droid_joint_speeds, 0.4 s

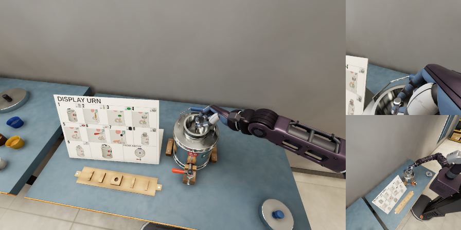R joints 62 56 -81 118 66 -26 67, 454 -32 243, -18 74 -65, 97 24 -1, 5, tips 13 25 104, 13 49 105, 5 38 53, -9 35 47, -18 35 43. Torso joints 761. Base. Camera 126 9 676, 62 10 -78, 15 -99 0

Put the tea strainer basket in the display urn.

[-0.09, -0.02, -0.02, -0.06, -0.07, 0.07, -0.03, 1.00, 0.000, 0.000, 0.000, 0.000, 0.000, 0.000, 0.000, 0.000, 0.000, 0.000, 0.000, 0.000, 0.000, 0.000, 0.000, 0.000, 0.000, 0.000, 0.000]
